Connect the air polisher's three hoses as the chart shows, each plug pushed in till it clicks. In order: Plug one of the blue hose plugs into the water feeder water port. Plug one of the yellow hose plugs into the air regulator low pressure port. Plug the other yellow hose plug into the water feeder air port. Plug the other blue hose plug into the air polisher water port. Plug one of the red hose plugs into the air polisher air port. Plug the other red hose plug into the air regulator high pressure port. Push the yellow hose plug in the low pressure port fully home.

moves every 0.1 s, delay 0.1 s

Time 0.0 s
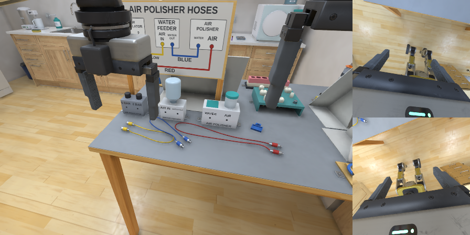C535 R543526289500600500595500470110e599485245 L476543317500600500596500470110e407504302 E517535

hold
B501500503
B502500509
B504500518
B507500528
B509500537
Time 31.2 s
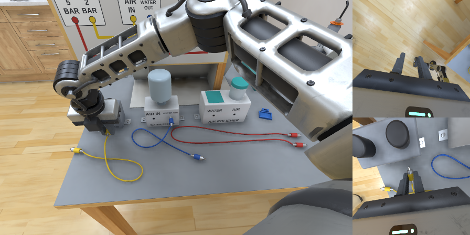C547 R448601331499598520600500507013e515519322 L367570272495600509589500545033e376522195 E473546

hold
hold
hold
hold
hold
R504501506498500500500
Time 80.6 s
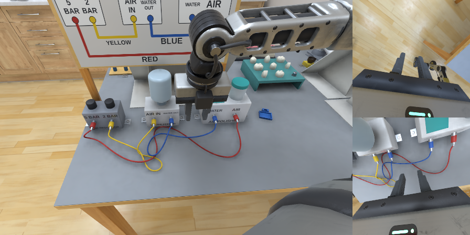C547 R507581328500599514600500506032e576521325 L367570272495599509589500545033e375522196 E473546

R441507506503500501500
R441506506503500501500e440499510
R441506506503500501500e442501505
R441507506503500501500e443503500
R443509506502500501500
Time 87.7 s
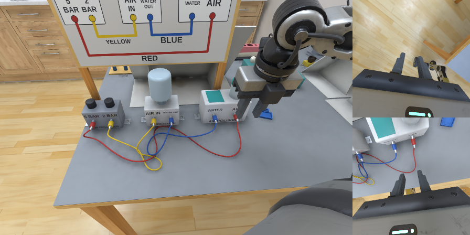C547 R547575324499599510600501506032e614530291 L367570272495599509589500545033e375522196 E473546

hold
hold
hold
hold
hold
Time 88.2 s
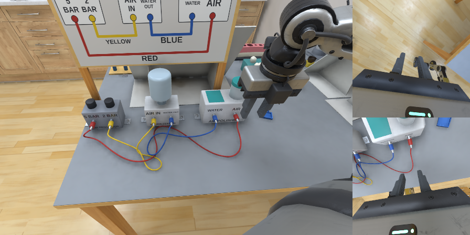C547 R548575324499599510600500506032e614530291 L367570272495599509589500545033e375522196 E473546

hold
hold
hold
hold
hold
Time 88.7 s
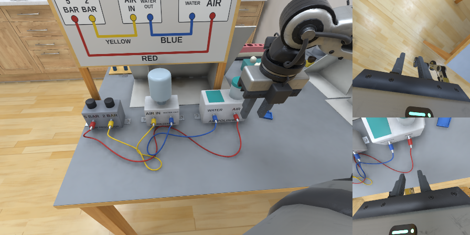C547 R548575324499599510600500506032e614530291 L367570272495599509589500545033e375522196 E473546

done
